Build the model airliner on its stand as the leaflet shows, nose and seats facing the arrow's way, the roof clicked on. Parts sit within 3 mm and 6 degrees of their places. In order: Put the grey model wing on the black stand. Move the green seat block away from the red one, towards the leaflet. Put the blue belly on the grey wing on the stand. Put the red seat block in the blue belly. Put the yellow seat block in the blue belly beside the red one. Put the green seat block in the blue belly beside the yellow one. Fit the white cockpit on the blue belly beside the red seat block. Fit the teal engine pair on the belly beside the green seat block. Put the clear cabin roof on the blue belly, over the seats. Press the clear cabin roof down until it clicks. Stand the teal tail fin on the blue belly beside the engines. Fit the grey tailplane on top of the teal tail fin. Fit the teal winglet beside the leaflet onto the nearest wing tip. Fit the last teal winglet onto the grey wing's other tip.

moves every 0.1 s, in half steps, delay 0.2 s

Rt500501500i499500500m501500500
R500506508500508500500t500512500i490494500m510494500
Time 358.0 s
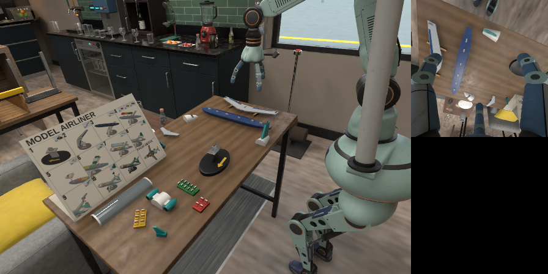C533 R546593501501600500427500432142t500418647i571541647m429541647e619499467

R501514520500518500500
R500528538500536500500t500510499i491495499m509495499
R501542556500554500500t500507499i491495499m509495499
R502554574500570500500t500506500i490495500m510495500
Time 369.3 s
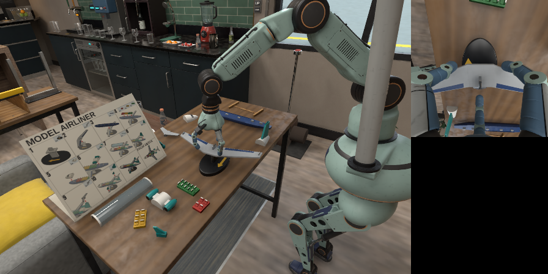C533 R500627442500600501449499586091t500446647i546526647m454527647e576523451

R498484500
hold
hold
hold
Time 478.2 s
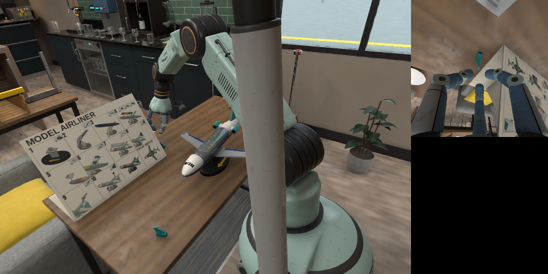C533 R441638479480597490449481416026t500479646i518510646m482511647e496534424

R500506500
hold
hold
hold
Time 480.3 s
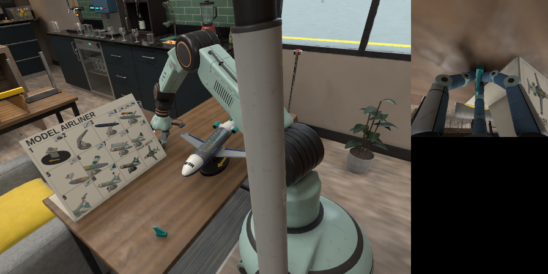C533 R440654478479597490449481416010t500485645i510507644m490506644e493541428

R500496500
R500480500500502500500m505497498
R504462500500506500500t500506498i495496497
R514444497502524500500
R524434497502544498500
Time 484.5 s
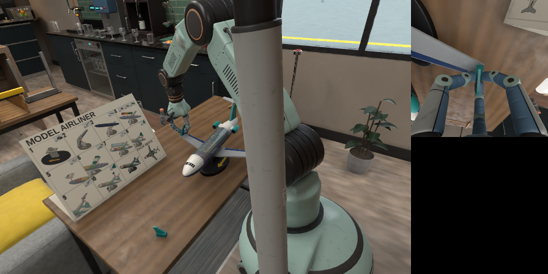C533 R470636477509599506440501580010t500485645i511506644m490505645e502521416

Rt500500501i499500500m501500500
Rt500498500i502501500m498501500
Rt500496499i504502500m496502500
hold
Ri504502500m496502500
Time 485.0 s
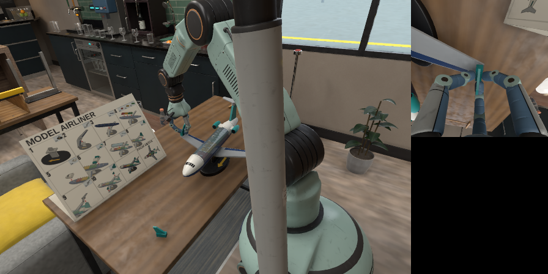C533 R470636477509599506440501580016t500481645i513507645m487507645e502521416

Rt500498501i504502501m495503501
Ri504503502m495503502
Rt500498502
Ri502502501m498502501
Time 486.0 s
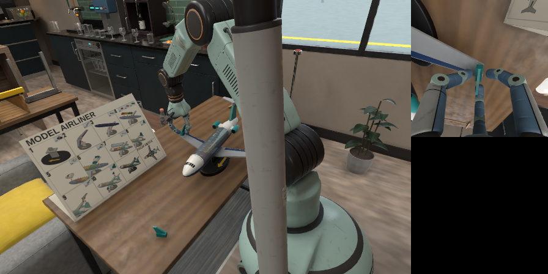C533 R470634478509599506440501580029t500477647i519511647m481511646e503521416

R502426498500498500500
R499416484500496500500t500501500
R498420464498494500500
R494438438496488498500
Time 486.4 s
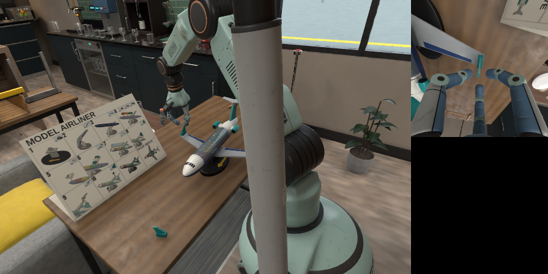C533 R470618476509599506438501578029t500477646i519511647m480511646e506515410

R491464410496484498500
R490494394496480500500
R491516386494478500500
R491526388494478500500
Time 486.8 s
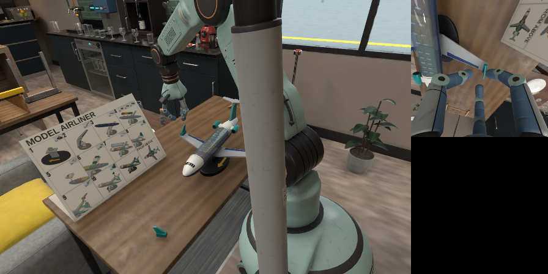C533 R469612455508600505428503569029t500478646i519511647m480511646e511506397

R489530388494478500500
R489532384494478498500
R489532384494478498500
R489530386494480500500
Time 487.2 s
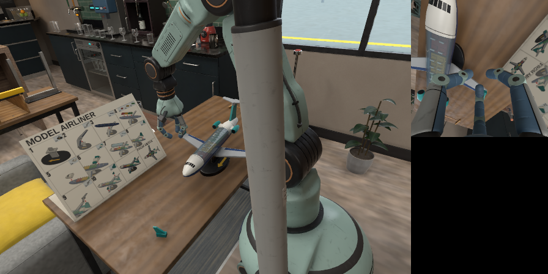C533 R467619430509600503417506556029t500478646i519511647m480511646e514502387

R489530384494478500500
R489530384494478498500
R489530384494480498500
R487532383492478498500
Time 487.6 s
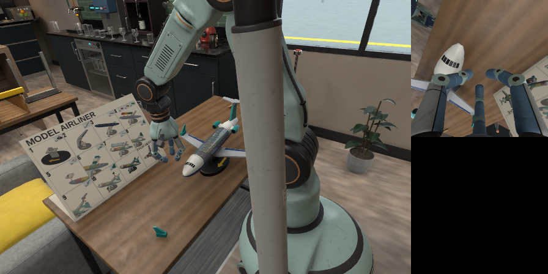C533 R465625408509600502410508544029t500478646i519511647m480511646e514500381

R487530383492478498500
R487530383494478498500
R489532382494478498500
R488534395494482498500
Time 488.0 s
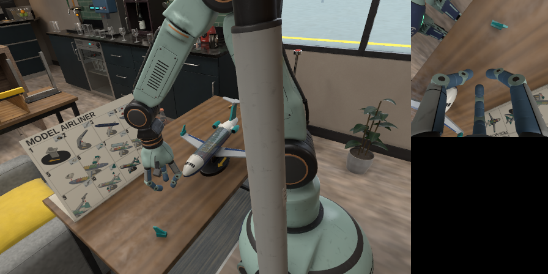C533 R463632379511599500404511525029t500478646i519511647m480511646e510501376

R491538414494486498500
R493538444496490500500
R496538474498494500500
R498528492498498500500
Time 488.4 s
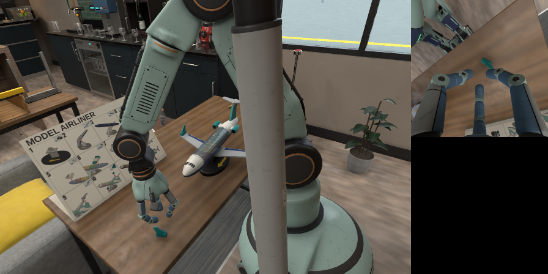C533 R462639364512599499402512516029t500478646i519511647m480511646e501504371

R498512498
hold
hold
hold
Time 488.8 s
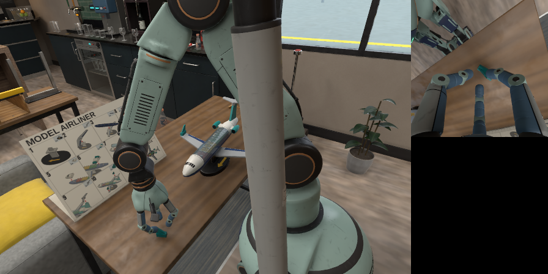C533 R461643363512599498402512515029t500478646i519511647m480511646e498506371

hold
R500516502
R502534502
R502544502
R500542500500498500500
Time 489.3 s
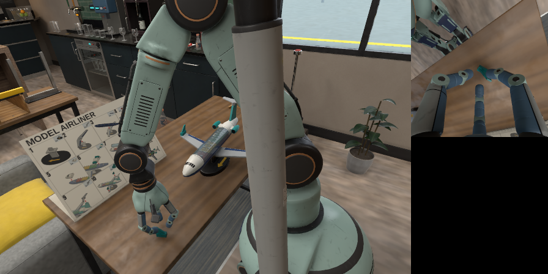C533 R462648363512599498402512515029t500478646i519511647m480511646e495508371

R500534500t500503499i496497498m504498498
R500524500t500502500i498499500m502499500
Rt500503499i497498499m503498499
R500504500t500505498i494496497m506496497
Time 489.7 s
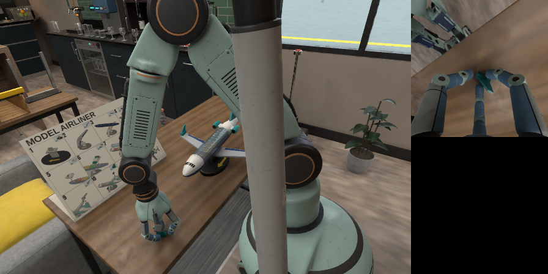C533 R462654363512599498402512514024t500480646i517510646m483510645e488512371

Rt500501500i499500500m501500500
Rt500502499i497498499m503499499
Rt500501502i500500503m500500503
Rt500502501i499499502
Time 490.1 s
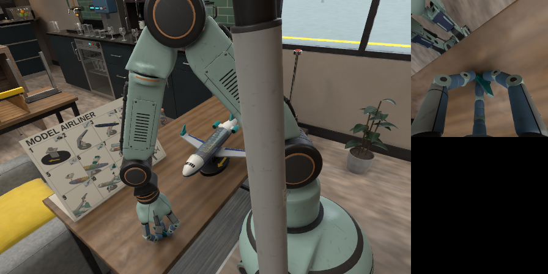C533 R462655363512599498402512514018t500482645i514508645m485509645e488512371

Rt500502501i498499501m501499501
Rt500504500i496498500m504498500
R500500500t500504500i495497500m504497500
Rt500501500i499499500m501500500
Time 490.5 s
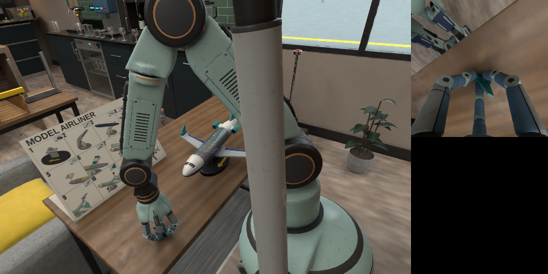C533 R462654363512599498402512514014t500485647i513507647m487508647e488512371

Rt500503498i495497497m505497497
Rt500506496i491495494m509495494
Rt500508495i489494493m511494493
Rt500507496
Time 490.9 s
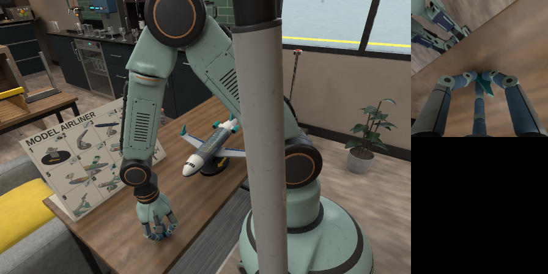C533 R462654363512599498402512514011t500486646i511506646m488507646e488512371

Rt500507497m510495495
hold
hold
R500486500
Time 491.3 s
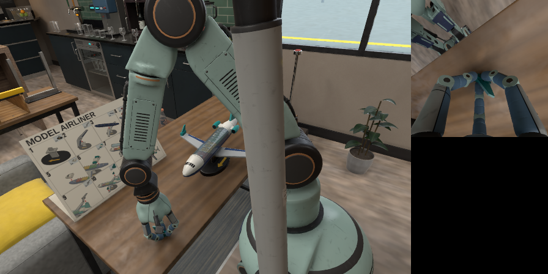C533 R462654363512599498402512514010t500487646i511506646m488507646e488512371

R500474500
R500472500
R500476500
R500486500
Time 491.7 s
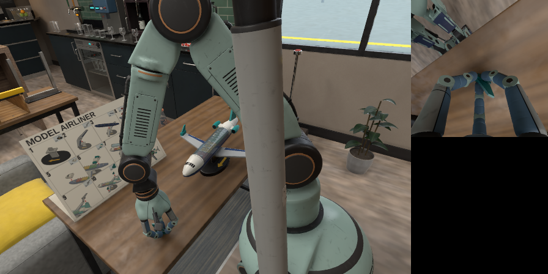C533 R462650363512599498402512514010t500487646i511506646m488507646e491510371

hold
hold
B500501500
B497506500
B493513500
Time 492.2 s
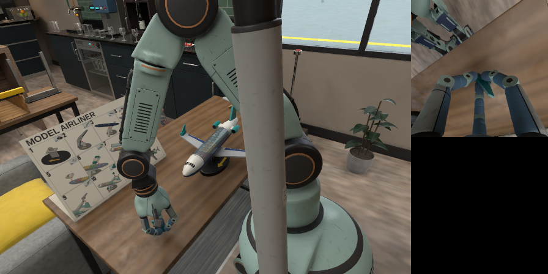C533 R462648363512599498402512514010t500487646i511506646m488507646e493509371

B490519500
B490521500
B492517500
hold
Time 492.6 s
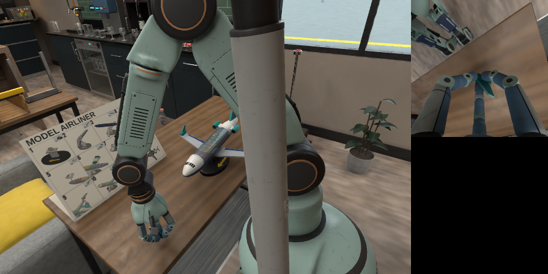C533 R460648355512599498402512514010t500487646i511506646m488507646e491509363

hold
hold
R500480502 B500501500
R500460498
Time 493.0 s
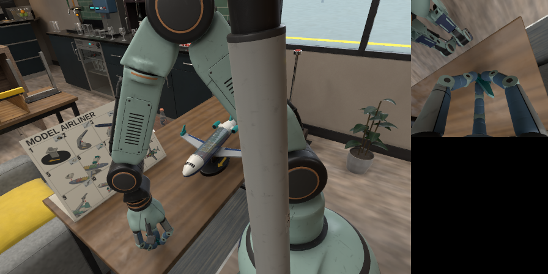C533 R460648353512599498402512514010t500487646i511506646m488507646e491509361

R500436498
R502418504500502500500
R507412516500506500500i490496495
R512416527500514500500
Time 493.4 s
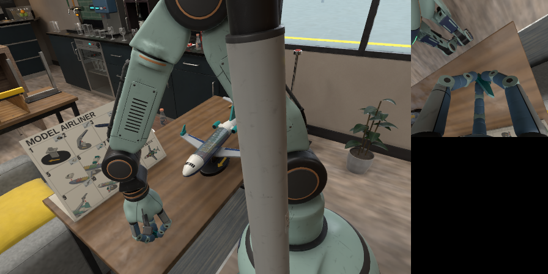C533 R460633353512599498402512515010t500487646i511506646m488507646e503502360

R521426549500524498500
R532442572500534498500
R540466592500542500500
R544486604500548500500
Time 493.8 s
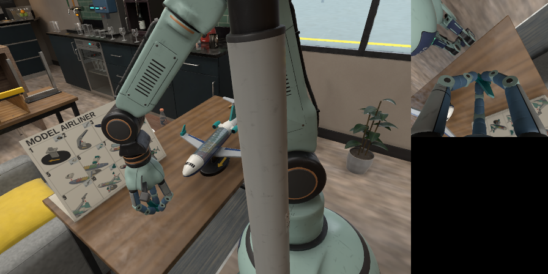C533 R465618366511599495407512535010t500487646i511506646m488507646e520496362

R549498609502552500500
R553504609502554500500
R558506605502554500500
R566506602502556500500
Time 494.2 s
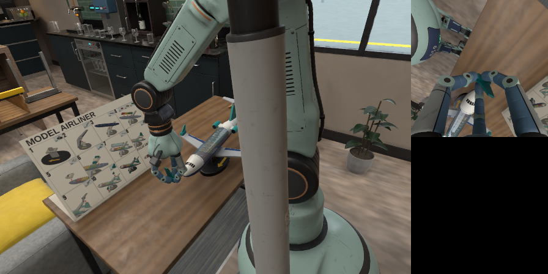C533 R474617386508599491424512565010t500487646i511506646m488507646e526495363

R576506596504556498500
R584506589504558498500
R591506579502558500500
R600506570502556500500
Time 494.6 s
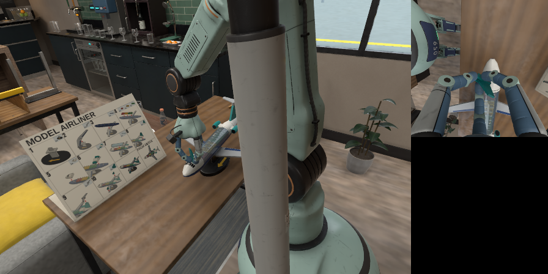C533 R490618407503599489458511590010t500487646i511506646m488507646e527495365

R606506562504556498500
R609508553504554498500
R613508547502554498500
R615506541502554498500
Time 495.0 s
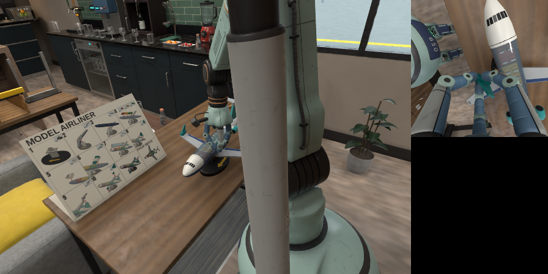C533 R515619422497599490504510599010t500487646i511506646m488507646e528495367

R613508539502552496500t500506497m511496494
R606514536502548496500
R584532529502538498500
R557548523500526498500
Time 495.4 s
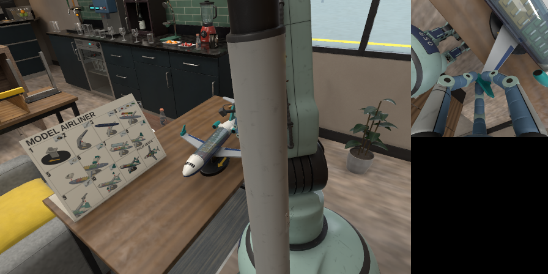C533 R538621431494600492540510591010t500487645i511506646m488507646e531496374

R529548512500512496500
R510540503502504498500
R502522500
hold
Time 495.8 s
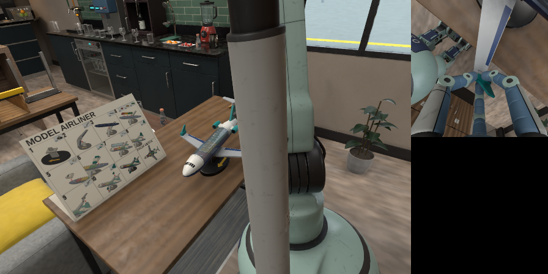C533 R543630433494600493548509587010t500487645i511506646m488507646e533499385

hold
hold
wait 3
R500508494500502500500
R499514488500504500500
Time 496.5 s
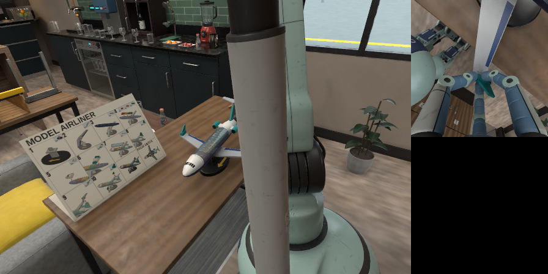C533 R543630433494600493548509587010t500487645i511506646m488507646e533500385

R497512490
R498506494
R500506498
R500510500
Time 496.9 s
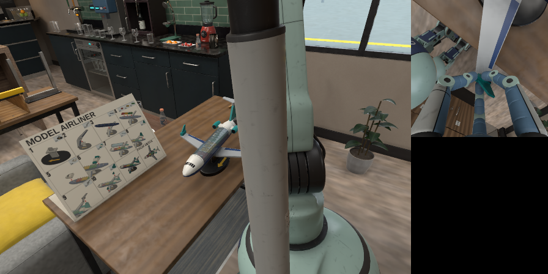C533 R543633431494600493549509587010t500487645i511506646m488507646e533500386

R500512500i489496494
R500512500
R500508498
R500504498500502500500
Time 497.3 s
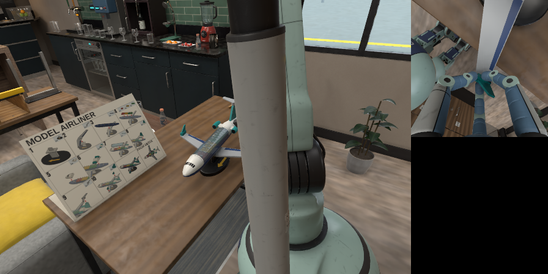C533 R543635431494600493549509587010t500487645i511506646m488507646e533501388

hold
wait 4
Rt500503499i494498497m505497498
Rt500499500i499500500m501500500
Rt500498500i502501500m498501500
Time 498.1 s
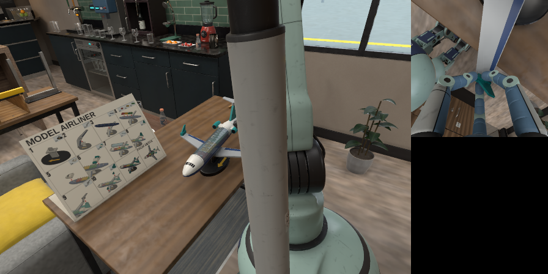C533 R543636431494600493550509586011t500487645i512507646m488507646e533501389

Rt500496500i503502500m497502500
Rt500493500i506504500m494503500
Ri507504500
Ri505503500
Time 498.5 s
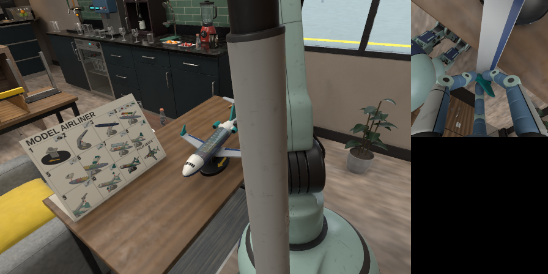C533 R543636431494600493550509586017t500484646i514508646m486509646e533501389

Rt500498501i502501500
hold
hold
R500480500
R498458500500498500500t500494500i505503500m494503500
